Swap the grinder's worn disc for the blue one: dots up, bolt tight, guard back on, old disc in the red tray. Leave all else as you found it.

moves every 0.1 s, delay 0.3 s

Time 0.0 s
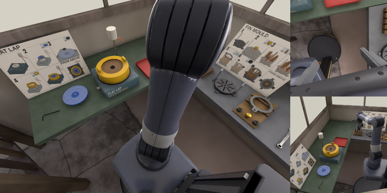C555 R541600369500600499576501565110e513522293

hold
B500495496
B501482487
B502466477
B502455470
B502452467
B501457470
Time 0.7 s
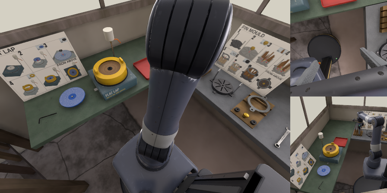C555 R544605373500600499578500563110e515528298

B501468478
B501485489
hold
hold
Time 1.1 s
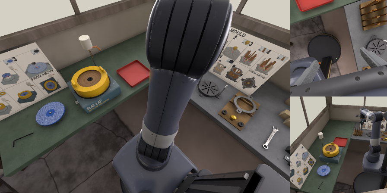C556 R545602368500600499577501564110e515524290

hold
hold
R500498500
R499492500e500493500
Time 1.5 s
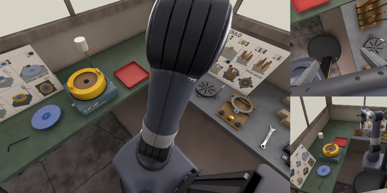C555 R540605372500600499576501565110e513528295

R499484500e500484500
R500480500e500479500
R500482499e500480500
R500487499e500486500
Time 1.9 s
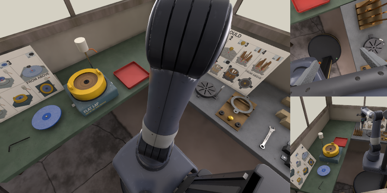C555 R540604372500600499576501565110e513528295

hold
R500499500
hold
hold
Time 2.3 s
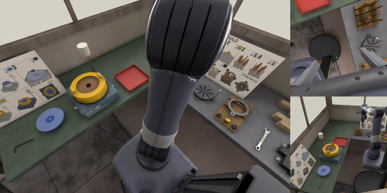C555 R541600368500600499576501565110e514523292

R491501499
R479503499500500500460
R463506498500500500460
R451508497500500500460
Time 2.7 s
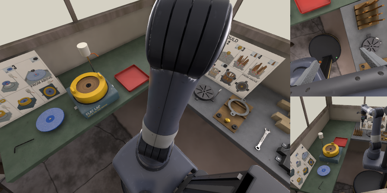C555 R540600368500600499576501565110e514523291

R444510496500500500460
R442510496500500501460
R443510496500500501463
R442510496
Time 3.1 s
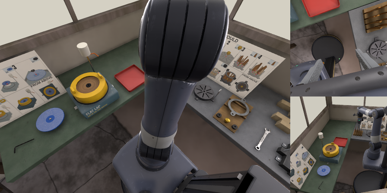C555 R523603367501600499576500565083e511522288

R441510496
R441510496500499501500
R442510496
R442510496
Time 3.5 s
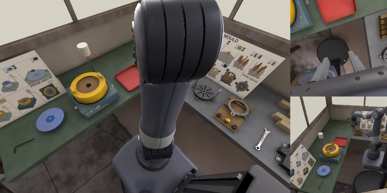C555 R498608365501600499576500565047e509522287

R442510496
R442510496
R441511496
R441511496
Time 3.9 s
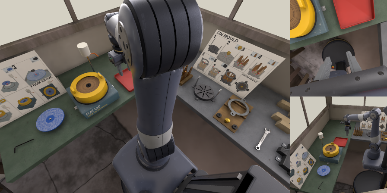C555 R470613363501600499575500566042e503523293

R443510496
R443510496
R443510497
R442510496
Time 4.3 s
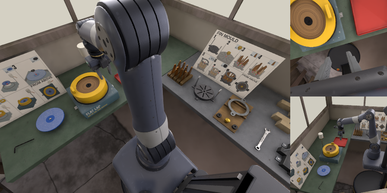C555 R444617361501600499575500566042e492526301

R442510496
R442511496
R443511496
R448509496
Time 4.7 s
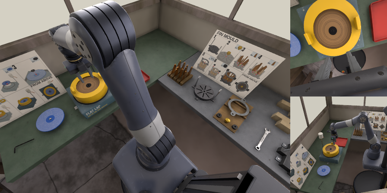C555 R422621360501600499575499566042e481531307

R461507497
R476504499501499501500
R488501500
R497500500500500501500
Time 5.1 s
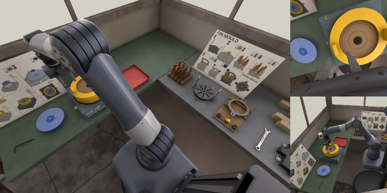C555 R397626358501600499575499566042e463543312

hold
hold
hold
hold
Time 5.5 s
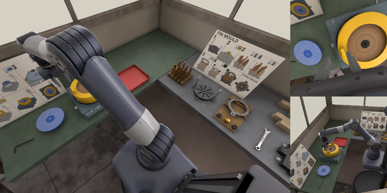C555 R394627358501600500575500566042e460544313

R502498500
R503498500
hold
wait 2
R504504499
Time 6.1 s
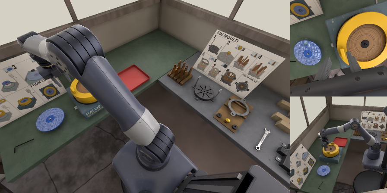C555 R394626358500600500575500566042e461544313

R508510498
R510517498500501500500
R511521497
R508523498
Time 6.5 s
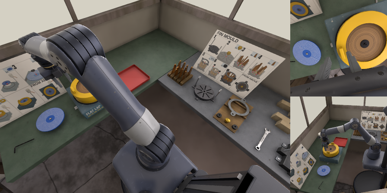C555 R395628358500600500575500566042e461544313

R504521499
R502516500
R501510500
R501504500
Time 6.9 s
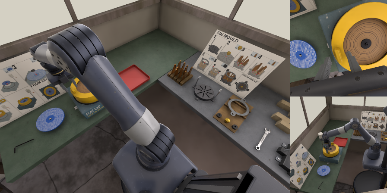C555 R398638357500600500576500565042e461544314

R501501499
hold
R501499500500500501460
R501499500500500501460
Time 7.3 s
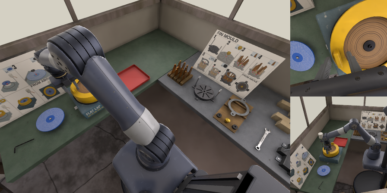C555 R399642357501600500576500565042e460545314

R501499500500500500464
hold
hold
hold
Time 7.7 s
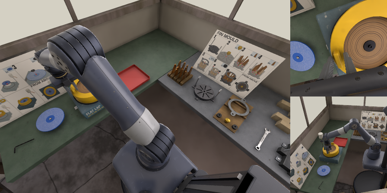C555 R398642357500600500576500565023e460545314

hold
hold
R501491500
R501482500
R501469500
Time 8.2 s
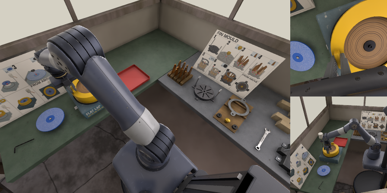C555 R398642357500600500576500566011e460545314

R503460500
R508459504
R516467510
R530479521
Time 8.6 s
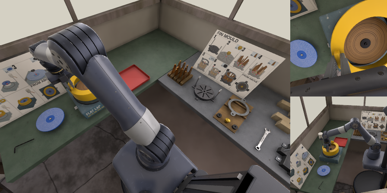C555 R399630357500600500576500565011e463542312

R543490530
R550497535
R551499536501500499500
R551499536
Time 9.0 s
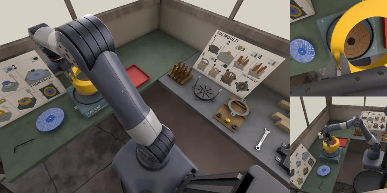C555 R411620366499600499575501566011e472538313

R551498536
R551499535
R552499536
R551499536
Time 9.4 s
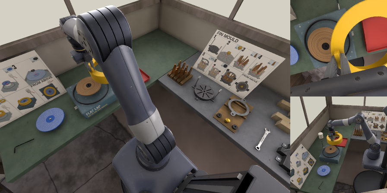C555 R429620380499600500575501566011e479536317

R550499535
R551500536
R551503535
R550509534
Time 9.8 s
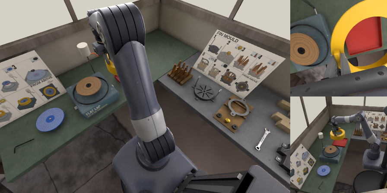C555 R454620397499600499575501566011e489537325

R548515533501500499500
R547519533
R547521533
R548522533
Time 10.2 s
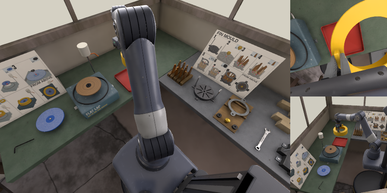C555 R473623411499600499575501566011e494541332

R546523532
R540525527
R532529522
R519534513
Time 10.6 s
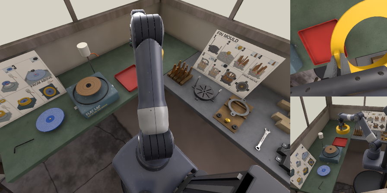C555 R496634427499600499575501566011e504553347

R507537505
R501530500
R500519499
R500509499
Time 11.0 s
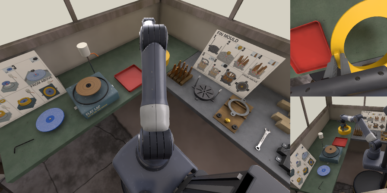C555 R505648434499600499575501566011e507561354

hold
hold
R500498499501500499500
R500498499
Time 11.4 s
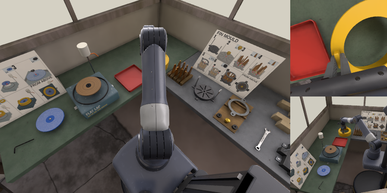C555 R505656434500600499575501566011e508565356

hold
hold
hold
R500498499
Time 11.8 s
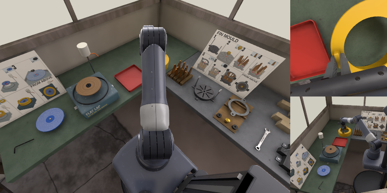C555 R505655434500600500575500566011e507565356

R499498498
hold
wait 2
R500501499
R500504499
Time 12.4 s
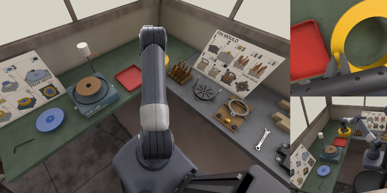C555 R505655434500600500575500566011e507565356

R501507499
R501509499
R500508499
R500506499500500500531
hold
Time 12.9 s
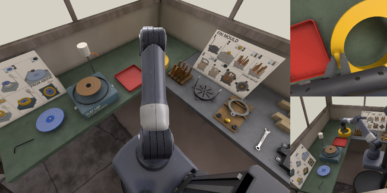C555 R505657434500600500575500566011e507565357

hold
R500499499
hold
hold
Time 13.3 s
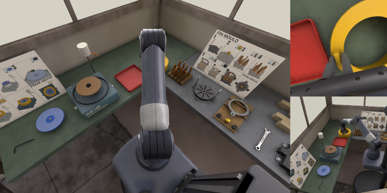C555 R505660434500600500575500566022e507567357

hold
hold
R500492499
R500482499
R500468499
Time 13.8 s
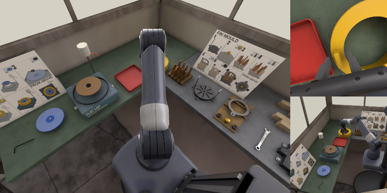C555 R505660434500600500575500566042e507567357

R498460497500502500500
R489463492500510500500
R479473485500519500500
R468484477500529500500
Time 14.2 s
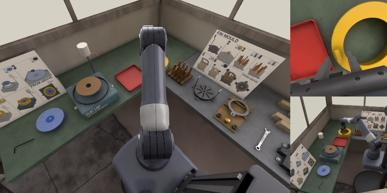C555 R505651434500600500576500565042e507562354

R460492472500535501500
R457496470500538501500
R458496470500538500500
R458496470500538500500
